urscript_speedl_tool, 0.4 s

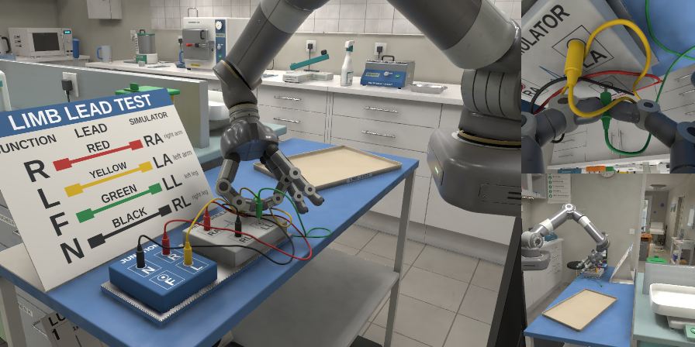R 2 335 759, 17 85 -50, 97 -5 25, 5, tips 0 -17 158, 30 94 176, 0 11 160, -30 107 171. Base. Camera 409, 0 33 94, 100 -1 0

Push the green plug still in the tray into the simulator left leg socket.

speedl(in_tool([0.007, -0.001, 0.011, 0.00, 0.00, 0.00]), a=5)
rq_move(255)
set_thumb([0.000, 0.003, 0.000])
set_index([0.000, 0.000, 0.000])
set_middle([0.000, -0.003, -0.002])
set_ring([0.000, 0.003, -0.001])
set_base([0.000, 0.000, 0.000])
